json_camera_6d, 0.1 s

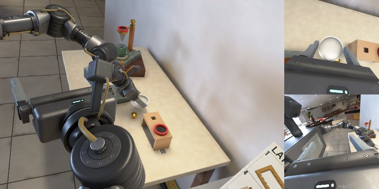R -149 -25 417, -54 -52 67, 83 -20 52, 110. L -8 19 1109, 54 51 67, 32 61 -72, 81. Base. Camera 1567, 13 -78 -61
{"right": {"position": [-0.149, -0.025, 0.417], "rotation": [0.134, -0.833, -0.537, 0.831, -0.201, 0.519], "gripper": 0.110}, "left": {"position": [-0.008, 0.019, 1.109], "rotation": [0.782, -0.601, -0.166, 0.318, 0.614, -0.722], "gripper": 0.081}, "base": [0.000, 0.000, 0.000]}

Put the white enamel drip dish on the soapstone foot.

{"right": {"position": [-0.149, -0.025, 0.417], "rotation": [0.133, -0.833, -0.537, 0.831, -0.201, 0.518], "gripper": 0.110}, "left": {"position": [-0.060, 0.007, 1.086], "rotation": [0.773, -0.621, -0.132, 0.367, 0.607, -0.705], "gripper": 0.070}, "base": [0.000, 0.000, 0.000]}
